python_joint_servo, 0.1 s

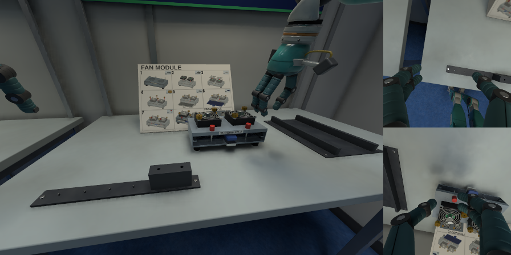R joints 82 57 -58 95 -104 88 119, 551 -195 153, 21 1 -98, -42 90 -8, 40, tips 0 -29 145, 12 28 147, -12 28 147. L joints 64 101 -45 137 -93 79 -15, 372 335 196, 28 7 -96, 29 -96 1, 98, tips 0 58 146, 12 -57 147, -12 -57 146. Torso joints 468. Base. Head 3 25. Camera 200 4 250, 91 4 -42, 4 -100 0
right.servo_j([1.426, 0.993, -1.014, 1.664, -1.807, 1.543, 2.076])
right.gripper.move(0.040)
right.move_thumb(0.000, -0.029, 0.145)
right.move_index(0.012, 0.028, 0.147)
right.move_middle(-0.012, 0.028, 0.147)
left.servo_j([1.113, 1.766, -0.780, 2.387, -1.627, 1.373, -0.264])
left.gripper.move(0.098)
left.move_thumb(0.000, 0.058, 0.146)
left.move_index(0.012, -0.057, 0.147)
left.move_middle(-0.012, -0.057, 0.146)
torso.move(0.468)
base.move(0.000, 0.000, 0.000)
head.move(0.044, 0.436)

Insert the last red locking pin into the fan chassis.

right.servo_j([1.376, 1.151, -0.970, 1.887, -1.820, 1.531, 2.153])
right.gripper.move(0.041)
right.move_thumb(0.000, -0.028, 0.145)
right.move_index(0.012, 0.028, 0.146)
right.move_middle(-0.012, 0.029, 0.147)
left.servo_j([1.113, 1.765, -0.780, 2.386, -1.628, 1.374, -0.264])
left.gripper.move(0.099)
left.move_thumb(0.000, 0.059, 0.145)
left.move_index(0.012, -0.058, 0.146)
left.move_middle(-0.012, -0.058, 0.146)
head.move(0.042, 0.436)
